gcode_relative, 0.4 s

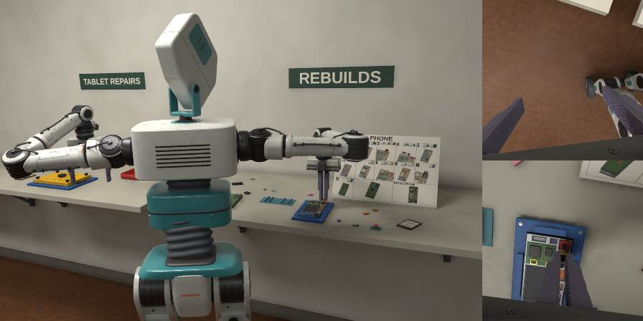R 306 -515 50, 0 0 -100, -42 -91 0, 8. L 269 410 179, 0 0 -100, 0 -100 0, 128. Base. Camera -1296 -157 616, 97 -2 -24, -2 -100 -4

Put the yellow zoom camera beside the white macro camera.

T1 G91 G1 X-0.3 Y-0.3 Z-4.2 A0.0 B0.0 C0.0 S7.1
